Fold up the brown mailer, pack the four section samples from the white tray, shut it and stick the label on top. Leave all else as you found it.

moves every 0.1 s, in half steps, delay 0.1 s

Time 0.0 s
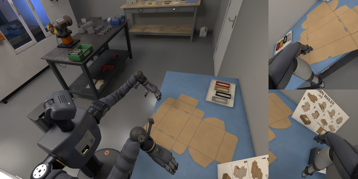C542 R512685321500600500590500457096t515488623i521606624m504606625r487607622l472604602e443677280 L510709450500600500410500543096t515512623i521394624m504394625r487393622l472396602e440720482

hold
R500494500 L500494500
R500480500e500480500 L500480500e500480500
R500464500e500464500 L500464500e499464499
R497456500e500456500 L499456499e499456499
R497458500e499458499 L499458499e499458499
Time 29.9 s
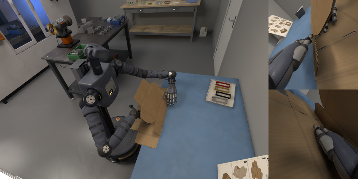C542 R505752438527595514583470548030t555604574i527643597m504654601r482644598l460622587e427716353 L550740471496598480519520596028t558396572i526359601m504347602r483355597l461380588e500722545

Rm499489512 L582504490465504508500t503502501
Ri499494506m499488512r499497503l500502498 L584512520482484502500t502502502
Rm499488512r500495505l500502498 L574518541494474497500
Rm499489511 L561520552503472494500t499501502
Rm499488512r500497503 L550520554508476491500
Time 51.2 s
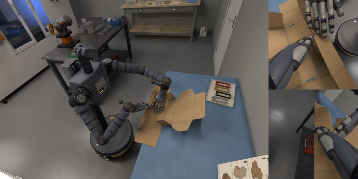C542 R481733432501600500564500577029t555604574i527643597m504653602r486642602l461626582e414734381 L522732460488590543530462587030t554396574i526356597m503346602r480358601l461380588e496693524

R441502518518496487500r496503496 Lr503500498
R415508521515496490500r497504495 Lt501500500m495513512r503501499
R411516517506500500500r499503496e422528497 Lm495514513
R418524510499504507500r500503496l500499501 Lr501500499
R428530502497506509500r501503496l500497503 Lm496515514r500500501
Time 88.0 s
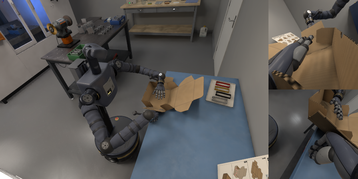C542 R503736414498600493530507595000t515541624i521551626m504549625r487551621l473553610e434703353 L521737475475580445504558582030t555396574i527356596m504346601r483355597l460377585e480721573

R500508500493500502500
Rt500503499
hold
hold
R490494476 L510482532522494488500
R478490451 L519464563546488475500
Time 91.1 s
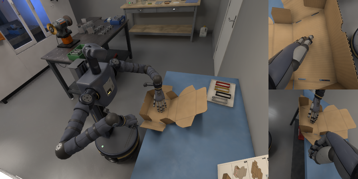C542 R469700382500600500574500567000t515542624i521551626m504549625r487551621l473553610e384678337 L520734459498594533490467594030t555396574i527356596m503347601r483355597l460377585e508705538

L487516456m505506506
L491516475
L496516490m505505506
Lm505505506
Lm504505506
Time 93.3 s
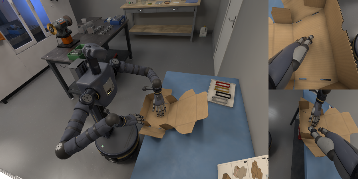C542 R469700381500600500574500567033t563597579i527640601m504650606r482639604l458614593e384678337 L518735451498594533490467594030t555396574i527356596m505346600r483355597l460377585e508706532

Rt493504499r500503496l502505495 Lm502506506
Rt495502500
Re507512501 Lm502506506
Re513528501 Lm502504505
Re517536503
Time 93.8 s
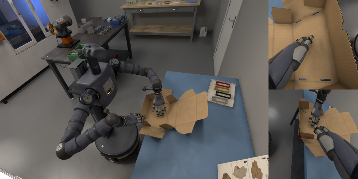C542 R469700381501600500574500567030t555604574i527643597m504654602r482645597l460623586e385681338 L518735451498594533490467594030t555396574i527356596m504346601r483355597l460377585e508706532

Re521540504
Re523546505 Lm502506507
Re528550508
Re534554511 Lm502507508
Re541560515
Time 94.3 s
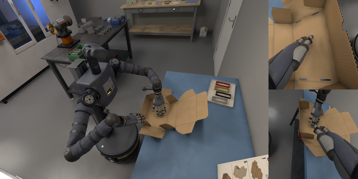C542 R469700381501600500574500567030t555604574i527643596m504654602r482645597l460623586e391694339 L518734451498594533490467594030t555396574i527356596m504346601r483355597l460377585e508706532

Re547564521
Re546556522
hold
hold
hold
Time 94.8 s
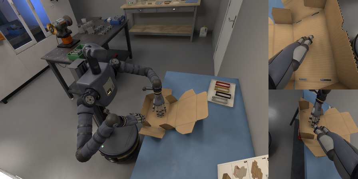C542 R469700381500600500574500567030t555604574i527643596m504654602r482645597l460623586e399705343 L518734451498594533490467594030t555396574i527356596m504347602r483355597l460377585e508706532

L497510497
L497502494
L498496493
R503502503 L498490493
R510506515 L497482497m503503503
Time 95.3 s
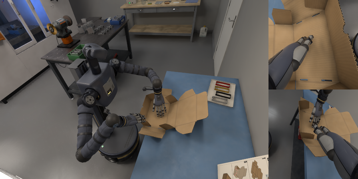C542 R470701381500600500574500567030t555604574i527643596m504654602r482645597l460623586e399705343 L518732449497593535490465593028t555396574i527356596m504350606r483355597l460377585e509704529

R520514534499502501500 L500470506504502501500
R535526559496504504500 L506452534496504499500m500497497
R551538583497504506500e580528527 L512440565487506499500m498495495
R561548604496504504500e598536543 L520436592479506499500m498495495
R568556616494504506500e604536554 L527438607473506502500m498497497
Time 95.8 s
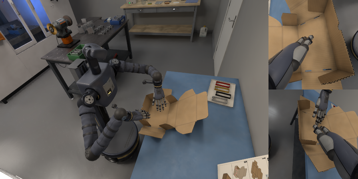C542 R481709399496600497576505565030t555604574i527643596m504654602r482645597l460623586e417710349 L521719461499596528494472596029t555396574i527356596m505348603r483355597l460377585e509700541

R571562619494504506500e604534565 L534448603468506510500
R569564615494504506500e594534572 L542460589462504519500
R562564605496504504500 L553474577454504527500
R555562593497504503500 L557482567450504535500
R542558569497504503500 L554496545450502537500
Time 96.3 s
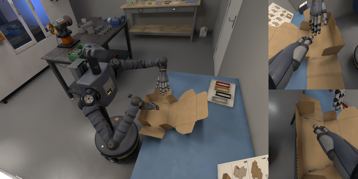C542 R498726429490599492578513562030t556604574i527643596m504654602r482645597l461623586e441718367 L532709484481597489500511599030t555396574i527356596m504346602r483355597l460377585e499702565

R527552543 L547508512451500539500
R513546518 L535512450454494544500
R503538503 L523512396460488550500
R499532496 L511518377468484550500
R497530497 L504528387478484543500
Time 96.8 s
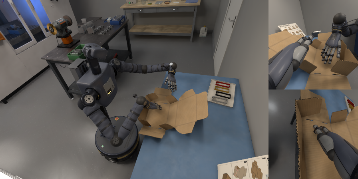C542 R502738434489599492578514561030t556604574i527643596m504654602r482645597l461623586e441723372 L540711467447569450479546586030t555396574i527356596m504346602r483355597l460377585e499715551

R493534496 L496546429490490524500e491534461
R489538492 L491560472e486526489
R489530492 L487558493500498500500e482524502
Rm501494507 L487550499499500499500e482522504
L483532503499500496500
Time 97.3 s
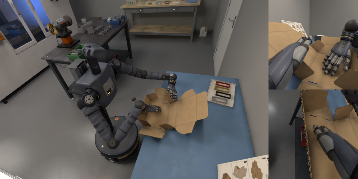C542 R501743433493600494579510561034t556604574i527645595m504659594r482647595l461623586e435726370 L537724458443560445471548583030t555396574i527356596m504346602r483355597l460377585e495723546

R497514497494500509500i500498503m501492510r500497504 L476518507500500492500
Rm501493508 L466510512501502484500
Ri499497504m501493509r500496504 L461514515500502483500
Rm501492510r500497504 L455516515500502483500
Ri500498503m501491511r501496504 L449518515501502484500l500501501
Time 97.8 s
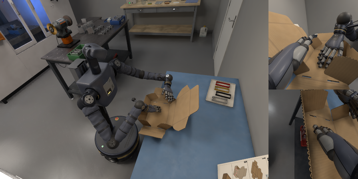C542 R501743434493600494579509561033t556604574i527645595m504659595r482646596l461623586e435726370 L528727461451568445479552582030t555396574i527356596m504346602r483355597l460376584e489727554

Rm501490512r501496505 L448526516500500486500
Ri500498502m501489512r501497504 L454530513500500489500
Ri500497503m502489513r500496505 L472522506501502490500l500501502
Rm502488513r500497504 L492514500503504491500
Ri500497503m502488513 L501508499503502497500l499502502
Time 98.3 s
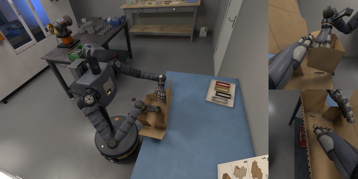C542 R501742434494600494579509561032t556604574i527643598m504657597r482645597l461623586e435726370 L519732464460573445486555583030t555396574i527356596m504346602r483355597l460376584e481729561

Ri500499501m502487514r501497503 Ll499503503
hold
Ri500499500m502487514 Ll499501501
R496516496i500499499m502486515r500498502
R499508499i500499499r500497502
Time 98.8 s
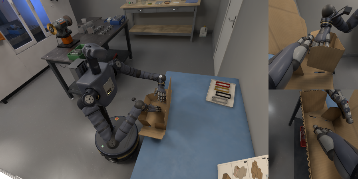C542 R501742434494600494579508561031t556604574i527642599m504656598r483644598l461623586e435726370 L519732464461574445487554583030t555396574i527356596m504346602r483355597l460378586e482729561

R501500501i500500498m502485516 Ll500501500
R503492503i500501496m502484516 Ll500501500
R503484503i500503494r500502499 Ll500500499
R501478501i500503495m501487512 Ll500501501
R496472493i500501499r500503498 Ll500500501
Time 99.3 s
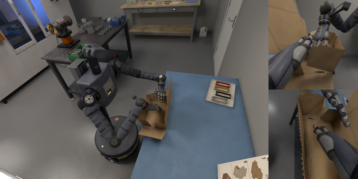C542 R502738435491599492579512561025t556604574i527643595m506644612r482644599l461623586e440724372 L519732464461574446487554583030t555396574i527356596m504346602r483355597l460378585e482729561

R481460462i500500501m500496503 Ll500501502
R465448427499496501500i500499502m499508493
R453442402499494501500i500500501m499512488r500501498 Ll499501501
R453444396500490497500m499511489
R476464410501478482500m499506493
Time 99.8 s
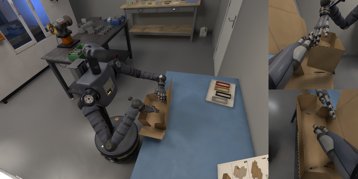C542 R493724415491599491576512564029t556604574i527644597m505650605r483644599l461623586e430716358 L519732464461574446487554583030t555396574i527356596m504346602r483355597l460378585e482729561

R502488426504464462500r500501498
R523494439505452438500 Ll499501501
R532492450505446424500
R528490466503454431500 Ll499501502
R522496480505468446500
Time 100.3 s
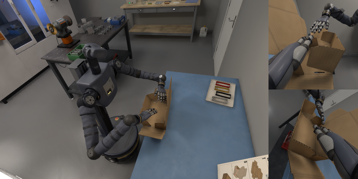C542 R499720400546589502539477589030t556604574i527643597m504653602r483642601l460623585e405719351 L519732464461574446487554583030t555396574i527356596m504346602r483355597l460377585e482729561

R510522493504482470500 Ll500501501
R503548500 Ll499500500
R514546500503500506500 Ll499500500
R532532495506500514500 Ll499501501
R541524495507500518500t499501500
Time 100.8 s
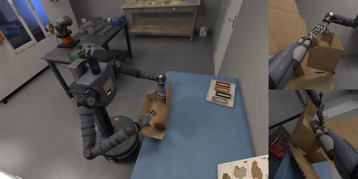C542 R504728399553584510530470591030t555604574i527643597m504653602r483642601l460623585e403724354 L519732464461574445487554583030t555396574i527356596m504346602r483355597l460376584e482729561

R540528497507500518500 L501506499l500503503
R533528498507500515500t501500500 Ll500501501
R525524497507500513500 L500506500501500501500
R516516498503500508500t502499500 L501508499500500497500
Rt502499501 L506512497498500490500
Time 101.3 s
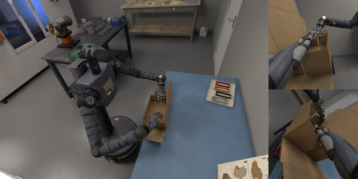C542 R511733399541590516534469589029t555605574i527643597m504653602r483642601l460623585e413724357 L519733464462575445489555583030t555396574i527356596m504346602r483355597l460377585e481729561

R501508499500500500500 L508518497498500482500
R501508499 L510520496498500476500
Rt501499501 L510518496498500479500
R503504497t499499501 L508516497498500484500
R503484497 L506514497
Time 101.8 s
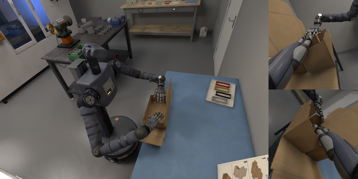C542 R511733399541590516534468589029t556604574i527643597m504653602r483642601l460623585e414724357 L522736463478579443500558581030t555396574i527356596m504346602r483355597l460377585e480731561

R499462496t500499501 L503512497
R489456489501504501500 L501510499501500501500
R474466478506506503500t500501500
R453474457507510504500 Ll499501501
R433478440510514507500
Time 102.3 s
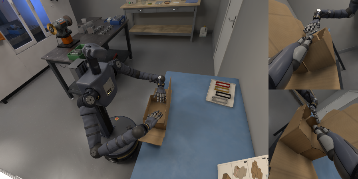C542 R505724393540590517539467586030t556604575i527643597m504653602r483642601l460623585e408720353 L523736463479580443500558581030t556396574i527356596m504346602r483355597l460377585e480731561

R417480425514518508500
R408484416517520511500 Lt500501501
R404486415517520511500
R406486416517520511500
R408486419517520511500 Lt499501501
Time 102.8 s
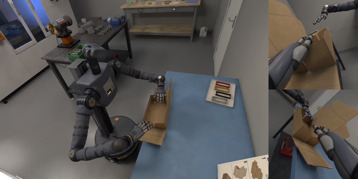C542 R480719372536590524557458571030t556604575i527643597m504653602r483642601l460623585e377711348 L523736463479580443500558581030t555396574i527356596m504346602r483355597l460377585e480731561

R414488425514518511500 Lt501501501
R427490437513514510500
R443492450509512508500 Lt503501501
R468496469506508506500
Lt499500501
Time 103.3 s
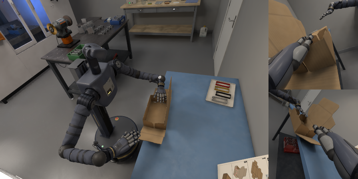C542 R462716357534589529568455558030t556604575i527643597m504653602r483642601l460623585e364713353 L522736463479580443500558581030t557396574i527356596m504346602r483355597l460377585e480731561

R501502499500500503500 Lt499500501l499500500
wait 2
Ll500501501
L501512499t500501501
R501500501
Lt499500501
